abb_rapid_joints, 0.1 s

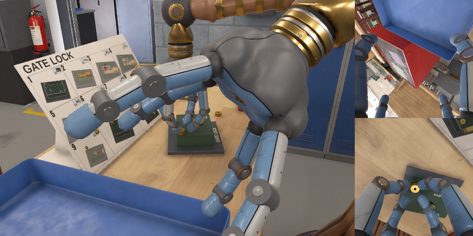R joints 106 -42 -93 76 -42 -81 108, 610 36 928, 0 0 -100, -39 -92 0, 32, tips 0 -26 178, 26 0 178, 0 26 179, -25 -1 178. L joints 14 -14 10 121 0 -57 15, 586 483 1089, 69 32 -64, -49 -45 -75, 195, tips 0 110 179, 110 0 179, 0 -110 179, -110 0 179. Torso joints 659. Base. Camera 541 740 1274, 10 -90 -42, -99 -10 -2
T_ROB_R: MoveAbsJ [106.2,-42.1,-92.8,75.6,-42.4,-81.2,108.4], vmax, fine, tool0;
T_ROB_R: g_MoveTo 32.1;
T_ROB_R: Set_thumb [0.0,-25.8,178.5];
T_ROB_R: Set_index [26.0,-0.3,178.4];
T_ROB_R: Set_middle [-0.1,25.9,178.7];
T_ROB_R: Set_ring [-25.4,-0.6,178.3];
T_ROB_L: MoveAbsJ [13.6,-14.0,9.9,120.7,0.1,-56.9,14.6], vmax, fine, tool0;
T_ROB_L: g_MoveTo 195.4;
T_ROB_L: Set_thumb [0.0,109.7,178.8];
T_ROB_L: Set_index [109.8,0.0,178.8];
T_ROB_L: Set_middle [0.0,-109.8,178.8];
T_ROB_L: Set_ring [-109.8,0.0,178.8];
Set_torso [658.9];
Set_base [0.0,0.0,0.0];

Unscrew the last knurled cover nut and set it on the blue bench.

T_ROB_R: MoveAbsJ [105.8,-41.8,-92.3,76.3,-42.2,-81.5,108.0], vmax, fine, tool0;
T_ROB_R: Set_index [25.3,-0.3,178.5];
T_ROB_R: Set_middle [-0.1,26.2,178.8];
T_ROB_R: Set_ring [-24.9,-0.6,178.4];
T_ROB_L: MoveAbsJ [13.6,-13.8,10.0,120.6,0.2,-56.9,14.6], vmax, fine, tool0;
T_ROB_L: Set_thumb [0.0,109.8,178.8];
T_ROB_L: Set_middle [0.0,-109.9,178.8];
Set_base [2.1,2.5,0.0];
